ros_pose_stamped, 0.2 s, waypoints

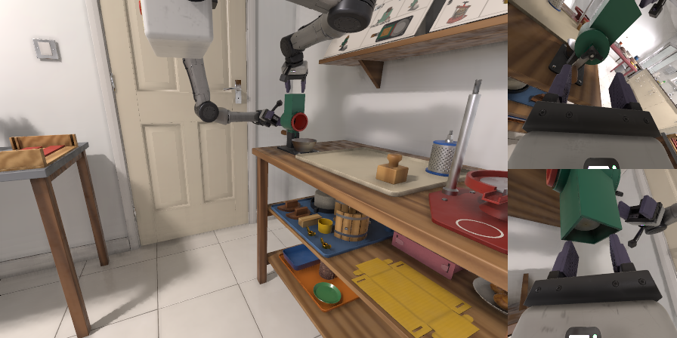R 458 70 1001, 32 41 -85, -77 64 1, 52. L 438 220 863, 8 -100 1, -86 -7 51, 62. Base. Camera -23 -861 953, 29 91 -29, 95 -30 0
right_pose: {position: {x: 0.4582, y: 0.0700, z: 1.0009}, orientation: {x: -0.409, y: 0.871, z: 0.122, w: 0.244}}
right_gripper: {position: 0.0523}
left_pose: {position: {x: 0.4375, y: 0.2198, z: 0.8635}, orientation: {x: 0.625, y: -0.321, z: 0.377, w: 0.603}}
left_gripper: {position: 0.0624}
base: {forward: 0.0000, left: 0.0000, turn_left: 0.000}

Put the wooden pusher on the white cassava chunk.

right_pose: {position: {x: 0.4582, y: 0.0700, z: 1.0129}, orientation: {x: -0.406, y: 0.873, z: 0.121, w: 0.244}}
left_pose: {position: {x: 0.4374, y: 0.2196, z: 0.8638}, orientation: {x: 0.625, y: -0.321, z: 0.377, w: 0.603}}
base: {forward: -0.0001, left: 0.0001, turn_left: 0.000}
